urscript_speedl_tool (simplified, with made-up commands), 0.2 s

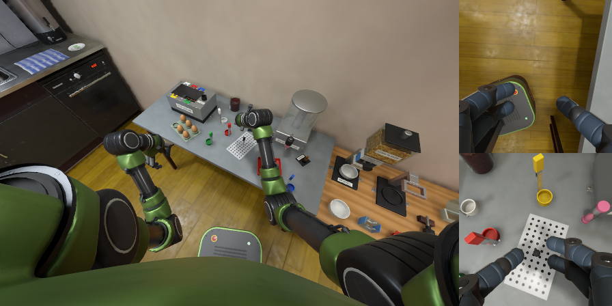R 89 627 557, 17 87 47, 94 0 -34, 25, tips 0 -22 146, 12 20 146, -12 20 146. L -303 608 345, -5 100 3, 53 0 85, 46, tips 0 32 145, 12 -31 146, -12 -31 146. Base. Camera 808, 0 85 53, 100 0 0

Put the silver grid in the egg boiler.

right: speedl(in_tool([-0.036, 0.000, 0.061, 0.50, 0.06, -0.84]), a=5)
right: rq_move(203)
right: set_thumb([0.000, 0.000, 0.000])
right: set_index([0.000, 0.000, 0.000])
right: set_middle([0.000, 0.000, 0.000])
left: speedl(in_tool([0.000, 0.000, 0.000, 0.00, 0.00, 0.00]), a=5)
left: rq_move(160)
left: set_thumb([0.000, 0.000, 0.000])
left: set_index([0.000, 0.000, 0.000])
left: set_middle([0.000, 0.000, 0.000])
set_base([0.000, 0.000, 0.00])
